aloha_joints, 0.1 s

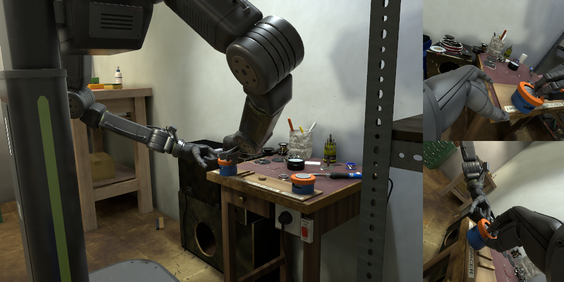R joints 22 52 -75 98 -8 14 31, 371 -88 614, 32 43 -84, 20 84 51, 9, tips 14 27 104, 20 48 105, 6 48 105, -9 36 48, -19 34 44. L joints -6 24 -39 87 -56 8 142, 382 15 585, 8 -89 -44, -100 -9 0, 45, tips 12 0 105, 13 -78 105, 5 -37 62, -8 -34 55, -18 -33 50. Torso joints 621. Base. Camera -233 -819 858, 58 79 -19, 80 -60 -4
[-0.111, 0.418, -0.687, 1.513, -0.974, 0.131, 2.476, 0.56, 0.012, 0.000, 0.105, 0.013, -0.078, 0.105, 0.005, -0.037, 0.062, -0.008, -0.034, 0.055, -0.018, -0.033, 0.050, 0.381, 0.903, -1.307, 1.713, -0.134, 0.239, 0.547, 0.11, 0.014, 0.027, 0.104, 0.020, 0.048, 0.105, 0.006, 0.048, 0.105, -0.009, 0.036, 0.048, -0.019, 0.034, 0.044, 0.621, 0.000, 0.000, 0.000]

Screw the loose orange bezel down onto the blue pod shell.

[-0.111, 0.418, -0.687, 1.513, -0.974, 0.132, 2.476, 0.56, 0.012, 0.000, 0.105, 0.013, -0.078, 0.106, 0.005, -0.037, 0.063, -0.008, -0.034, 0.055, -0.018, -0.033, 0.051, 0.380, 0.902, -1.306, 1.708, -0.134, 0.242, 0.546, 0.11, 0.014, 0.026, 0.104, 0.020, 0.049, 0.105, 0.006, 0.049, 0.105, -0.009, 0.036, 0.048, -0.018, 0.034, 0.044, 0.621, 0.000, 0.000, 0.000]
